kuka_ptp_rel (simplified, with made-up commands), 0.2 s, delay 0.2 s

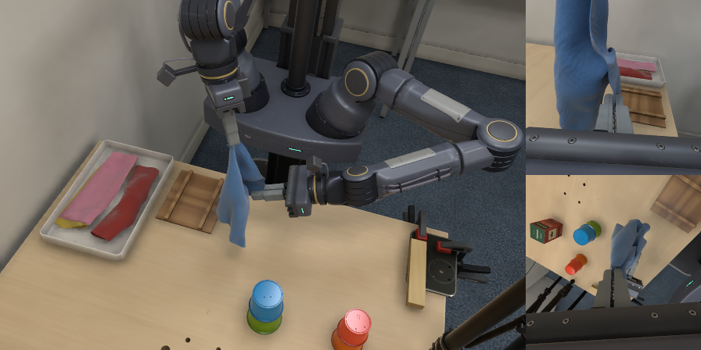R joints -70 42 -73 74 34 82 57, 483 -11 380, 15 25 -96, -80 -54 -27, 2. L joints 58 69 71 117 -25 24 -72, 441 33 178, 18 -93 -32, -98 -18 -2, 2. Torso joints 445. Base. Camera 1049 193 988, -63 -16 -76, -31 95 6

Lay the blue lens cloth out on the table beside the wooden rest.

R: PTP_REL {A1 1.77, A2 -0.45, A3 0.74, A4 0.39, A5 1.83, A6 0.68, A7 1.08}
R: GRIP(2.9)
L: PTP_REL {A1 -0.17, A2 -5.87, A3 0.13, A4 -1.07, A5 0.20, A6 3.84, A7 2.06}
L: GRIP(2.3)
